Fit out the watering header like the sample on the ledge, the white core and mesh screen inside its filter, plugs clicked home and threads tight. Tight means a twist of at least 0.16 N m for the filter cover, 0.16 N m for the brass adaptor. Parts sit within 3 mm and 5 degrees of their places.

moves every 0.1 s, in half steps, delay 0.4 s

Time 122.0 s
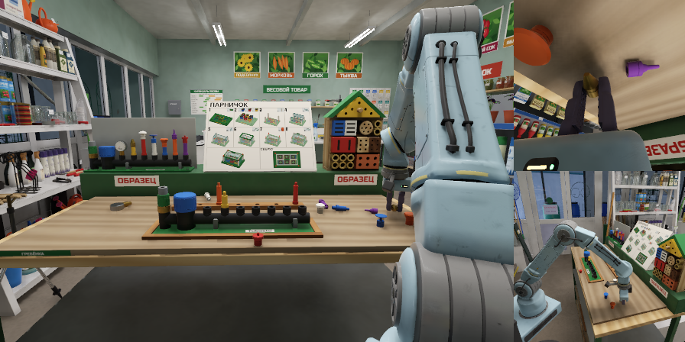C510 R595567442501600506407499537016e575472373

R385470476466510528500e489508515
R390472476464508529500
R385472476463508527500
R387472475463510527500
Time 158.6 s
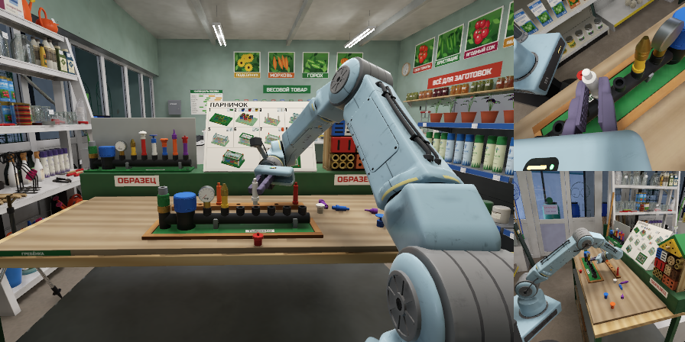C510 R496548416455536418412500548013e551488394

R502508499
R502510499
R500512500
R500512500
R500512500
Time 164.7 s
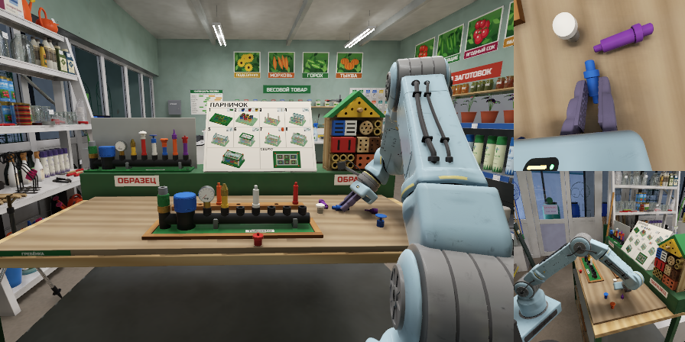C510 R564571454431572502502499600014e576487389

hold
R499486498491502495500
R496472495483506489500
R484464487471512481500
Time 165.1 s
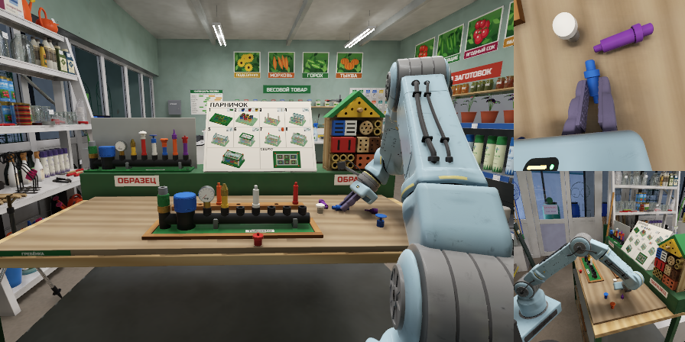C510 R564571454431572502502499600013e576487389

R472464479459518473500
R459464473455520468500
R453466467457522467500
R447470463458522465500
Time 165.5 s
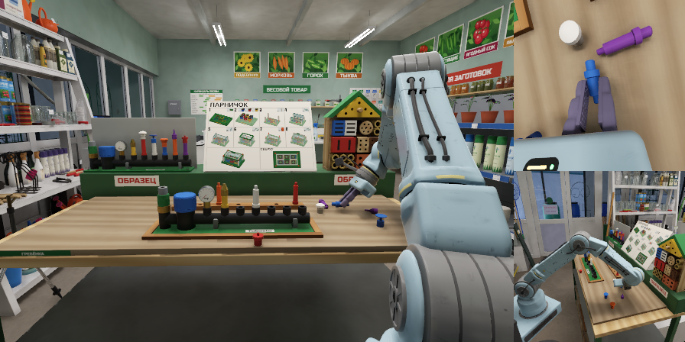C510 R563567453435576497506508600013e573486389

R444472462460522464500
R440472461462522463500
R439474459464522463500
R437476460466522462500
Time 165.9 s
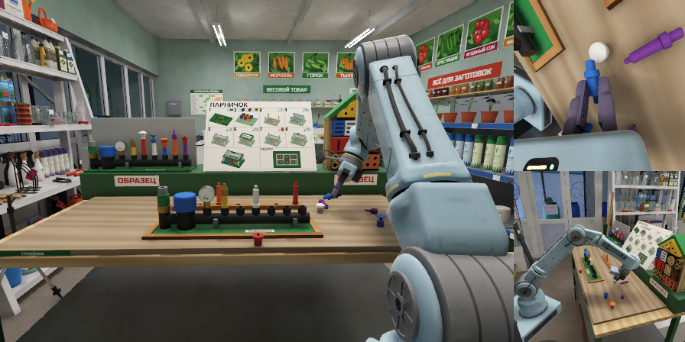C510 R554560446454586480526535590013e558480386

R435476461468522461500
R435476459469522459500
R436480458471520458500
R436482458472520455500
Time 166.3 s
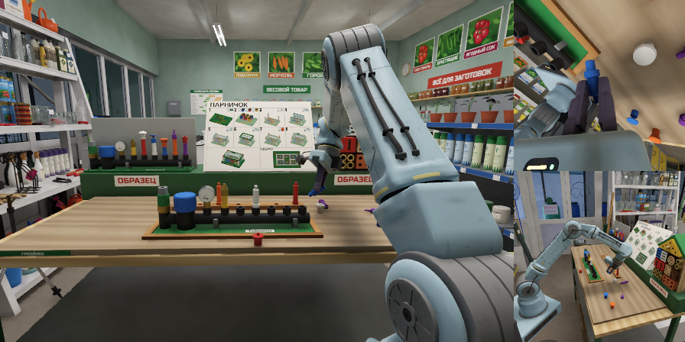C510 R541554437475589461553546571013e542477383

R437484460474520454500
R438488462477518451500
R443494464477518451500
R452500470481516456500
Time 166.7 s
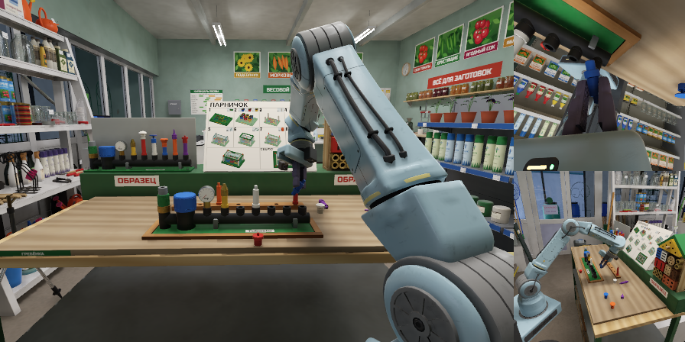C510 R527548428496583444577538551013e528477380

R463506478485512463500
R477512485490508474500
R491516493492504486500
R499512496
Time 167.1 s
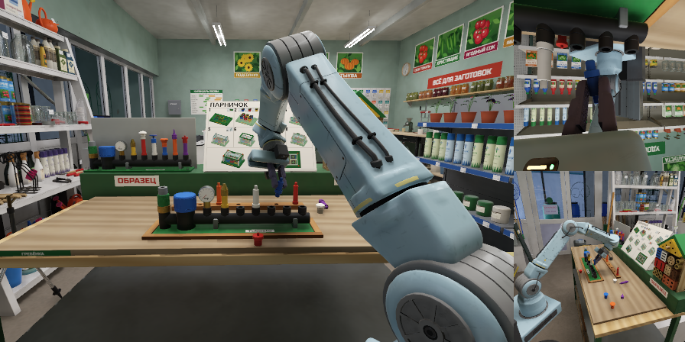C510 R514546419515570430593513534013e515481378

R500504500499500498500
R500500500
hold
hold
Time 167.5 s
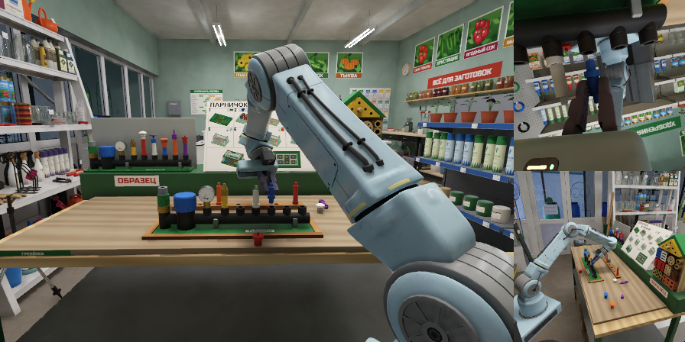C510 R510549416523562425596499529013e509486380

R500504500498500501500
R503508501496500501500
R503510501
R500512500
R497512499
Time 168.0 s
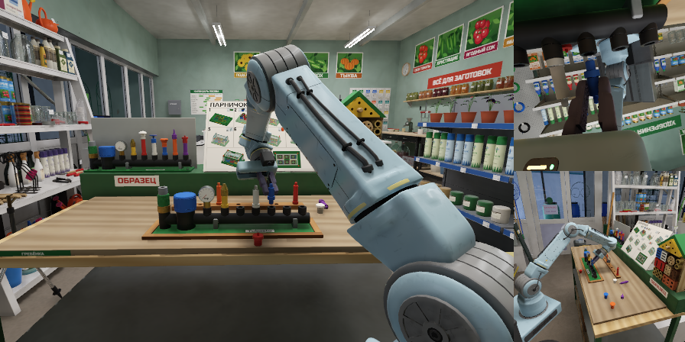C510 R509549416524562425596498529013e509486380

R500510500e501502504
R500510500e504502505
R500512500
R499512498
